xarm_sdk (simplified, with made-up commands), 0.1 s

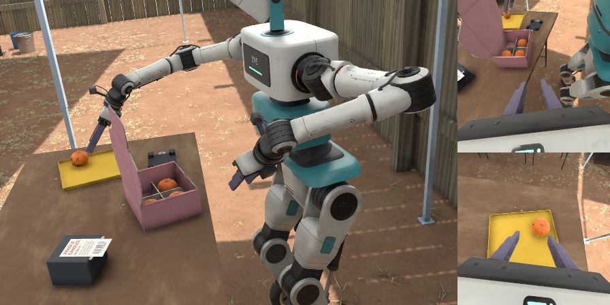R 656 -400 892, 57 -14 -81, -24 -97 0, 76. L 324 286 974, 18 -67 -72, -97 -26 0, 39. Base. Camera 706 1440 1633, -27 -86 -42, -94 34 -9
right.set_servo_cartesian([656.3, -400.2, 892.0, -179.7, -35.8, -14.3])
right.set_gripper_position(507)
left.set_servo_cartesian([323.7, 285.8, 974.2, 179.8, -44.1, -74.8])
left.set_gripper_position(262)
base.move(0.0, 0.0, 0.0)

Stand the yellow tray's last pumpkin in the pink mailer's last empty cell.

right.set_servo_cartesian([674.5, -426.8, 883.9, -179.7, -36.3, -15.8])
left.set_servo_cartesian([323.6, 285.7, 974.2, 179.7, -44.1, -74.8])
